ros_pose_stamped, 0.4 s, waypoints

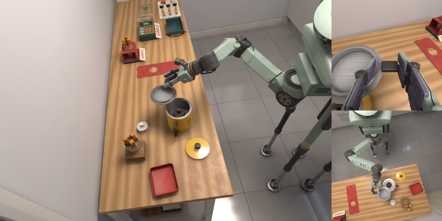R 837 15 189, 80 -14 -59, -17 -99 0, 45. Base. Camera 688 785 976, 14 -59 -79, -99 -8 -12
pose: {position: {x: 0.8368, y: 0.0148, z: 0.1894}, orientation: {x: 0.888, y: -0.076, z: 0.452, w: 0.040}}
gripper: {position: 0.0449}
base: {forward: 0.0000, left: 0.0000, turn_left: 0.000}

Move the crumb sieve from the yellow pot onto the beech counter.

pose: {position: {x: 0.8835, y: -0.0207, z: 0.1480}, orientation: {x: 0.886, y: -0.082, z: 0.454, w: 0.043}}
gripper: {position: 0.0358}
base: {forward: -0.0002, left: 0.0000, turn_left: 0.000}
